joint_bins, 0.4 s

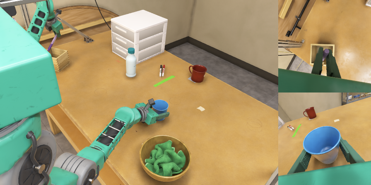R joints -30 -2 45 35 99 34 71, 656 9 51, 94 0 -33, 0 -100 0, 73. L joints 47 38 19 55 147 102 -64, 496 772 204, 29 36 -89, 29 -92 -27, 12. Torso joints 267. Camera 9 -547 824, 52 59 -62, 76 -64 3

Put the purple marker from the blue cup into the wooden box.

128 128 128 128 128 128 128 170 133 130 120 122 138 111 131 1 128
